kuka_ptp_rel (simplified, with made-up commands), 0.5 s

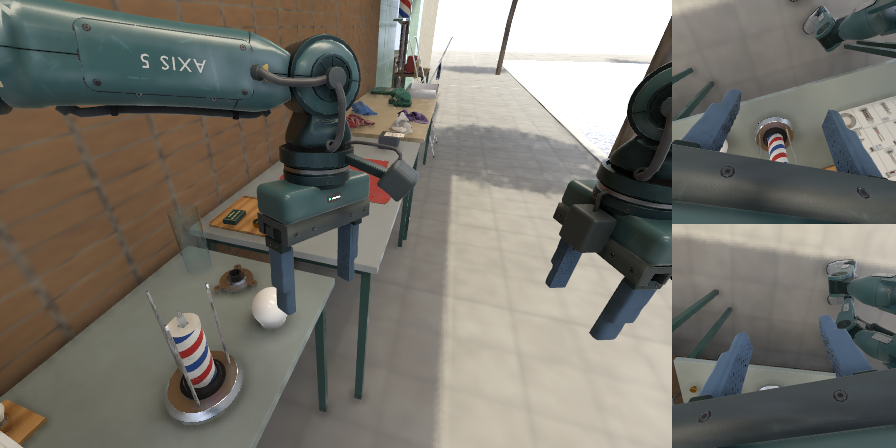R joints -2 140 5 125 -45 66 123, 330 -311 430, 0 0 -100, -100 9 0, 64. L joints 123 7 -106 86 -48 87 109, 385 -29 441, -15 3 -99, -60 79 12, 78. Torso joints 456. Base. Head -8 32. Camera 118 -12 686, 84 -12 -53, -14 -99 0

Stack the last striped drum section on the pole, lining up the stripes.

R: PTP_REL {A1 -0.16, A2 0.02, A3 0.06, A4 -0.11, A5 0.01, A6 -0.01, A7 -0.03}
L: PTP_REL {A1 -0.07, A2 -0.04, A3 -0.03, A4 -0.13, A5 -0.01, A6 0.04, A7 -0.09}
SET_base({forward -17.4, left 28.5, turn_left -5.03})
